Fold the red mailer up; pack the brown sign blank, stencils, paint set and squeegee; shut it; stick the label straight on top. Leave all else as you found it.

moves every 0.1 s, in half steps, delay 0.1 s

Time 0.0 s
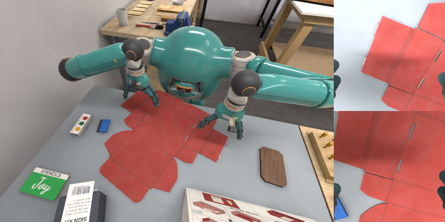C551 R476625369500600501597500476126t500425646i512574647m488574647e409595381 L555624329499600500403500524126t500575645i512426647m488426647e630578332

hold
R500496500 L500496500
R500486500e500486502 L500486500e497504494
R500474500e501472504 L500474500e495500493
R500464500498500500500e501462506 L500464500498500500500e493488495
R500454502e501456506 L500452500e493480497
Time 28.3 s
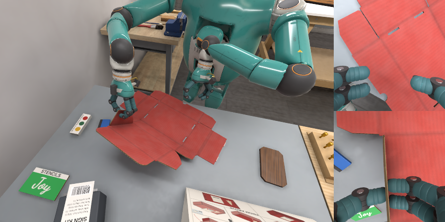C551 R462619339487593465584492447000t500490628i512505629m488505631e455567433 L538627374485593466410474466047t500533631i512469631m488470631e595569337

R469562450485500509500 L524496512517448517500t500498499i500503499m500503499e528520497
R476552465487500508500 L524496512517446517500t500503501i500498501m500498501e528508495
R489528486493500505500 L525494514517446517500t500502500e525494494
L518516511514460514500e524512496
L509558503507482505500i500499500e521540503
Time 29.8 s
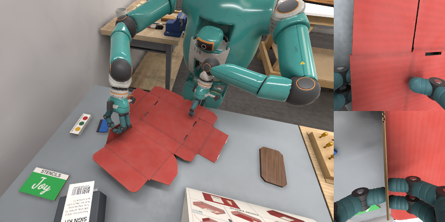C551 R456630330482588456585492448000t500490629i512505631m488504630e459574430 L540646369484596476446471421045t500532629i512470631m488470631e607579337

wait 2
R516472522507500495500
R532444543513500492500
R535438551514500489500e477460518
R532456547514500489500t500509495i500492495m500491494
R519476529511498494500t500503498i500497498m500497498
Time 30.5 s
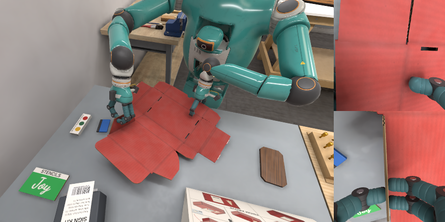C551 R462619339487592464584491447000t500489629i512504631m488504629e455567433 L540646369484596475446471421045t500532629i512469631m488470631e607579337

R508492509t500500499i500501500m500501501
R502500502502500498500t500498499i500503500m500503501
R500500500t500497499i500504499m500504501
Rt500496499i500505499m500505500
Rt500488500i500514499m500514500 L500500500
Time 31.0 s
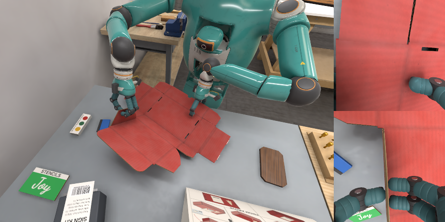C551 R463617342489594467584491447004t500486629i512507631m488507630e454566434 L540646369484596475446471421045t500532629i512469631m488470631e607579337

Rt500482501i500521500m500519501
Rt500480507i500526507m500524508
Rt500480514i500525513m500526514
Rt500486513i500517512
hold
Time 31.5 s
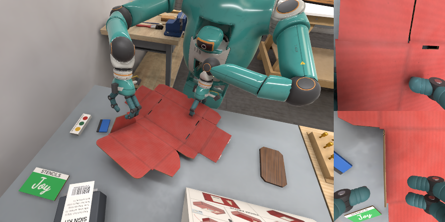C551 R463617342489594467584491447051t500465635i512534637m488531637e455566434 L540646369484596476446471421045t500532629i512469631m488470631e607579337

hold
hold
hold
hold
hold
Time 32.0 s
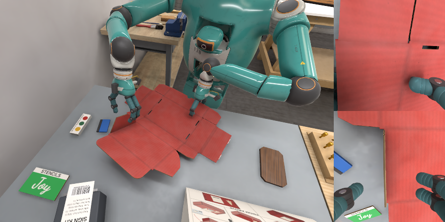C551 R463617342489594467584491447069t500457644i512542644m488543644e455566434 L540646369484596475446471421045t500532629i512469631m488470631e607579337

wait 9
R505500505
R521500529
R538498555
R544496568
R546496569
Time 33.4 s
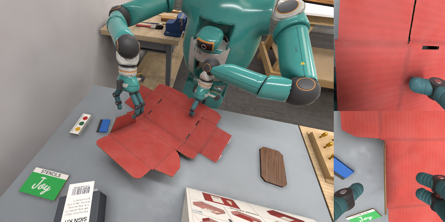C551 R468617348489594467584491447068t500457644i512542644m488543644e452567438 L540646369484596476446471421045t500532629i512469631m488470631e607579337

R546498567
R547502561504500499500t500495502i500504502m500504502
R552520530512500496500t500488502i500512502m500512502
R558542494521502492500i500511502m500511502
R563552475525502492500
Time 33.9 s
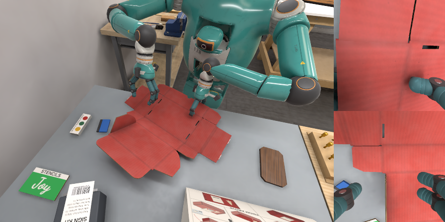C551 R483620363490595471584492446082t500450645i512549646m488549646e451570441 L540646369484596475446471421045t500532629i512469631m488470631e607579337

R562554473525500492500
R561552478523500492500
R558550480521502492500
R534546486513502496500
R511544494
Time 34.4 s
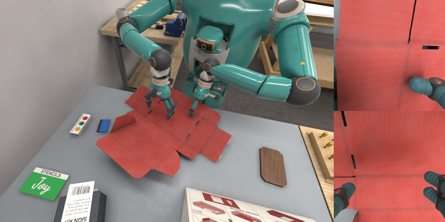C551 R498633358497600492583498444091t500445646i512554647m488554647e462575427 L540646369484596475446471421045t500532629i512469631m488470631e607579337

R500544500
R500542502
R500542500
R500540498
R500524498
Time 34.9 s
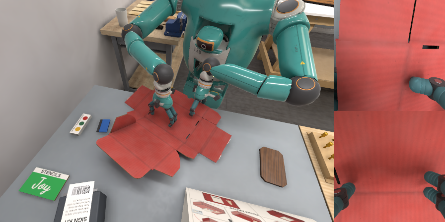C551 R500645358497600494583499444092t500445646i512554647m488554647e466581426 L540646369484596475446471421045t500532629i512469631m488470631e607579337

Re498498500
hold
Ri500501501
hold
hold
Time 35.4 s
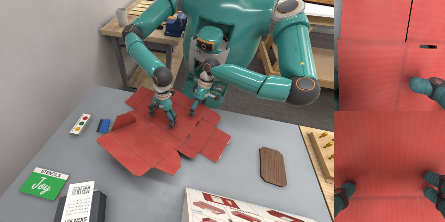C551 R500647357498600493583497444092t500445646i512554646m488554647e465582426 L540646369484596475446471421046t500532629i512469631m488469631e607580337

R500512502
R500518502i500502501
R500522502
R498526502
R498526502
R498528502i500503501 Lm500501499
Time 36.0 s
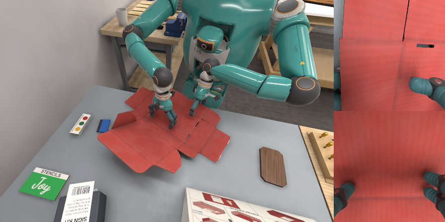C551 R500647357498600493583498444092t500444645i512553646m488554647e466582426 L540646369484595475446470421046t500532629i512469631m488469631e607580337

hold
Lm500502499
Ri500504501 Li500501499
R498526502500500502500
hold
R498528502i500505501 L505492493505504505500
R496530503 L512490490512508510500m500503498
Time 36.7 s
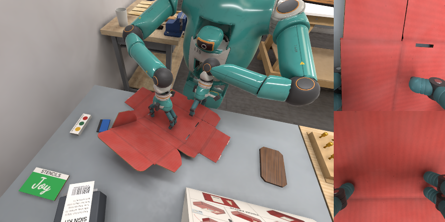C551 R500648357498600493583498444092t500444645i512553646m488554647e466582426 L540646369484595475446470421046t500532629i512469631m488469631e607580337

R498530502t500501501 L518490489514510512500i500502499
Rt500501501i500505501 L518488487514512512500
L508482485513508506500m500504498
L495478481514504498500i500502499
Ri500506501 L486476476513502492500m500505497
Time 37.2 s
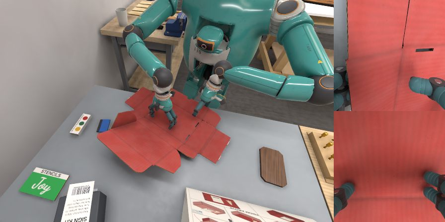C551 R500647357498600493582497443092t500444645i512553646m488554647e466582426 L543644367473595487443473423046t500532629i512469631m488468631e621576335

Rt500501501 L481476471512500490500
L476480467514500489500m500506497
L474484464514502489500m500506497
L473488462i500503499m500507497e481480497
L471492462e483484497
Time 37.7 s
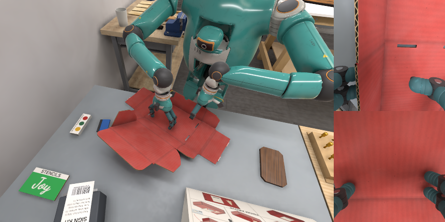C551 R500648357497600493582498443092t500445645i512555647m488554647e466582426 L538639360482598499440489421047t500532629i512469631m488468631e617570333

L472498466502500500500
R499530504 L474506468
Ri500502500 L475510470m500506498
Ri500501500 L477514471
L484512478
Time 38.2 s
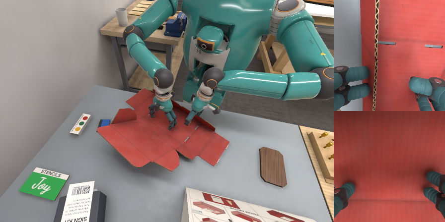C551 R500648357497600493582499443093t500445646i512557647m488554647e466582425 L532640353483598500439489421045t500532629i512469630m488470629e613570333

Rt500500501 L494508489m500504499
R499532504i500500501 L507496507m500503500
Ri500499501 L520486523m500502500
L528490534i500501500m500501501
Ri500499501 L531498541i500499501
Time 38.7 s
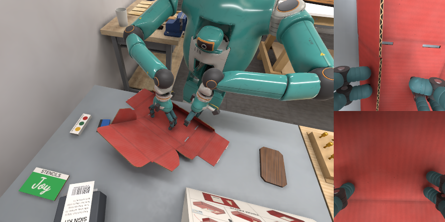C551 R500648357497600493582499443094t500444646i512556647m488554647e467582425 L533639354482598500440489421043t500532629i512471630m488472629e615569333

L534508543493498505500i500498501m500500501
Ri500498501 L533516539486498511500m500499501
L521514527489500508500m500498501
R497532507 Lm500497501
Rt500502501i500498501
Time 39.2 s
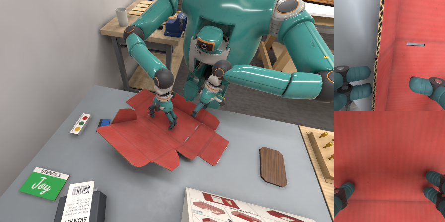C551 R500648357497600493582499443094t500444646i512556646m488554647e467582425 L542640365477597492441480422044t500532629i512470631m488472630e620572334

hold
Ri500497501 L500500498m500499500
hold
L511506490501500496500
Rt500503501i500496501 L535516468505502483500e520482497
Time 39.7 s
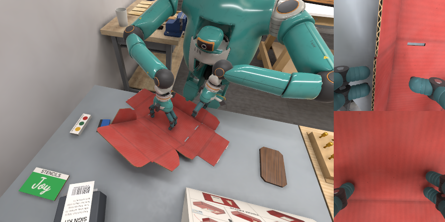C551 R500648357497600493582499443094t500444646i512556646m488554647e467582425 L542640365477597493441480422045t500532629i512470631m488470631e620572334

L559526450510504472500e528474497
L566528444509506470500
Ri500495501 L555524454508504474500
L529514477506502485500
L507504493
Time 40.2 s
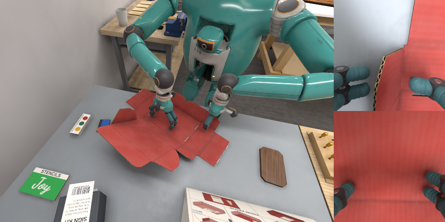C551 R500648357496600493582499443094t500444646i512556646m488554647e467582425 L557646353499600500436499423045t500532629i512470631m488470631e627568333

Ri500494501
hold
Rt500504501
Ri500494502
Ri500493502 L495502497
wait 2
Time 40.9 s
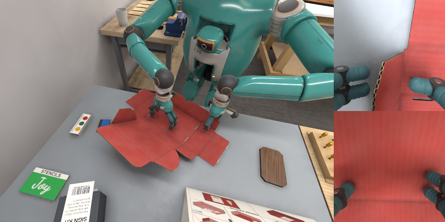C551 R500648357496600493582499443094t500444646i512556646m488554647e467582425 L557647353500600500436500423045t500532629i512470631m488470631e627568333

Rt500505500i500492502
hold
L497500494
Rt500505501i500491502 L490490465
L482476430
L469472434
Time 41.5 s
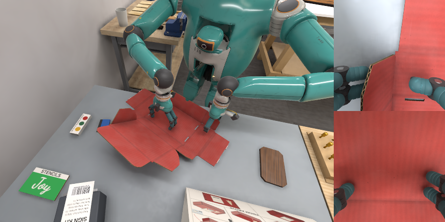C551 R500648357497600493582498443094t500444645i512556646m488554647e467582426 L555644346500600500436500423046t500532629i512470631m488469631e627566333

Ri500490502 L455478463
Rt500506502 L444480491
L439480512m500502499
L439486533m500503499
Ri500490501 L442494544m500503498
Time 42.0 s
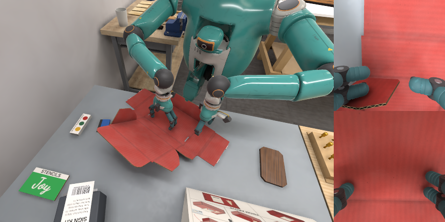C551 R500648357497600493582499443094t500444645i512555647m488554647e467582425 L541638345500600500436500423046t500532629i512470631m488469631e614565333

L454504550e448504505
Rt500507501i500489501 L470516550
L485522543
L494522536
L500516522m500499501
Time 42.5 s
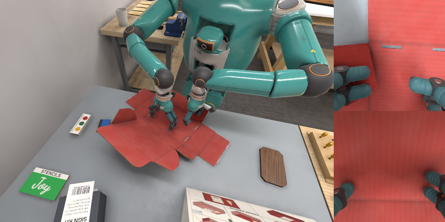C551 R500648357497600493582499443094t500444645i512555646m488554647e467582425 L534641357500600500436500423044t500532629i512470631m488471629e604568334

Ri500488502 L501508504
Rt500508502 L509490466m500498501
L520472428
L534476427
Rt500508501i500487501 L546494450
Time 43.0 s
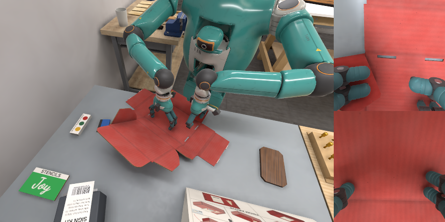C551 R500648357497600493582499443094t500444646i512556647m488554647e467582425 L538638349500600500436500423045t500532629i512470631m488470630e608566333

L553504465
Ri500487501 L551506465
Ri500486501 L534516450
L515528431
L503534422
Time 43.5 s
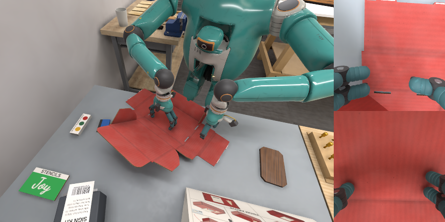C551 R500648357497600493582499443094t500444646i512555646m488554647e467582425 L550640336500600500436500423045t500532629i512470631m488469630e622564332

Rt500509501 L499536421
Ri500485502 L482530426
L462520429
L448514432
L446514434
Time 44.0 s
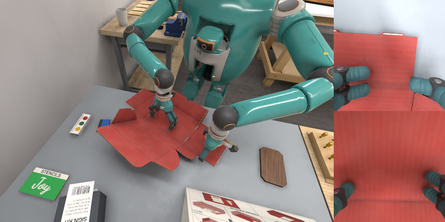C551 R500648357497600493582499443094t500444646i512556646m488554647e467582425 L543648314500600501436501423045t500532629i512470631m488469630e613569333

Rt500509501 L448512466
Ri500484501 L451508510
Rt500510501 L455506532
L457504536
Ri500483501 L482486536
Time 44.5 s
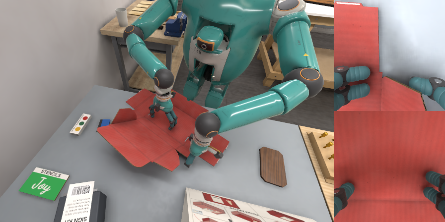C551 R500648357497600493582499443094t500444645i512555646m488554647e467582425 L532650314500600500436500423045t500532629i512470631m488469630e602572335

L512464536
L517458540
L502466546
L479474546t500499500
Rt500511501 L463482543
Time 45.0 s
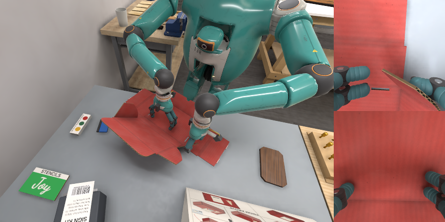C551 R500648357497600493582499443094t500444645i512555646m488554647e467582425 L532641326500600500436500423046t500532630i512470631m488469630e606567334

Ri500483502 L452494538e457494509
L449504533
L451512524
Rt500511501 L458522517
Rt500511501i500482501 L467526508
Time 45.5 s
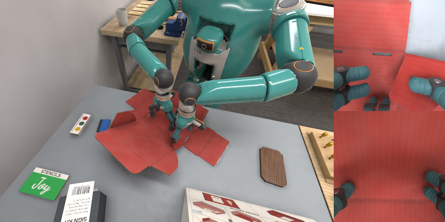C551 R500648357497600493582499443093t500444645i512555647m488554647e467582426 L520641335500600500436500423045t500531630i512470631m488469630e595567336

L474524500
L484516499
L493506497
Rt500512501 L521488490
L550470484
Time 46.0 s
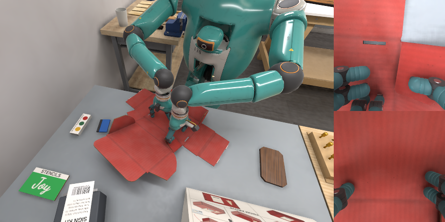C551 R500648357497600493582499443093t500444645i512555647m488554647e467582425 L517643336500600500436500423045t500531629i512470631m488469630e591569338

Ri500482501 L558474472
L551492463
L542502461
Ri500481501 L540502459
L526502471
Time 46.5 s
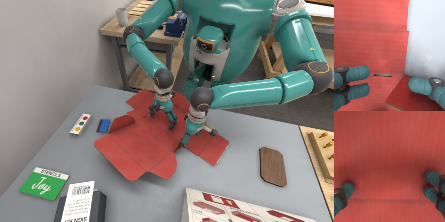C551 R500648357497600493583499444093t500444645i512555647m488554647e466582426 L530639328500600500436500423045t500531630i512470631m488469630e602566334

L510502488
hold
hold
Rt500512501
R497532505
R494532499502492500500 L498502498
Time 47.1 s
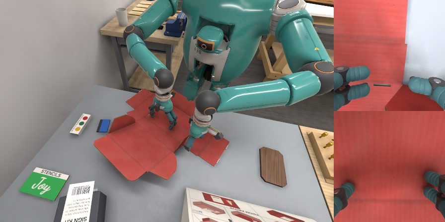C551 R500648357497600493583499444093t500444645i512554646m488554647e467582425 L533639325500600500436500423045t500531630i512470631m488469630e606565334

R491532495500488500500t500513501
R488530492500486500500
R486532490500486500500t500512502
R484530488500486500500i500483501
R484530488498488500500t500509502i500485501
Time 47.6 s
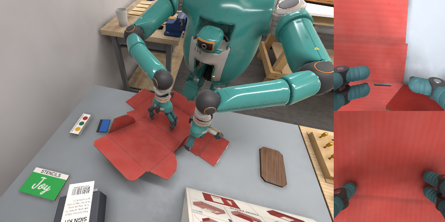C551 R500648355498600494587499451089t500447645i512552647m488554647e468582424 L533639326500600500436500423045t500531630i512470631m488469630e606565334

R489532494498492500500t500507501i500487501
R489532498t500505501i500489501
Rt500504501i500491501
Rt500503501i500492502
Rt500501501i500493502
Rt500500501i500495502
Rt500499500i500496501
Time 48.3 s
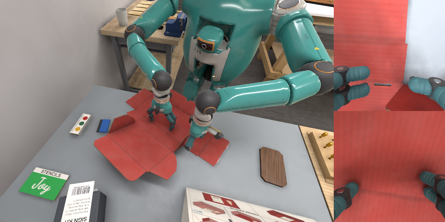C551 R499648354498600494590499456084t500449646i512548647m488554647e468581423 L533639326500600500436500423045t500531630i512470631m488469630e606565334

Rt500498500i500497501
Rt500496500i500499501
Rt500495500i500500501
Rt500494500i500501501
Rt500493500i500503501
Rt500492500i500504501
Rt500491500i500506501
Rt500491500i500507501 L497496496500506500500t500495500i500505500m500505500
Rt500490499i500508500 L497476496500522500500
Rt500490499i500509500 L498460498498538500500m500505500
Rt500490499i500510500 L498458498498552502500t500497499i500502499m500501499
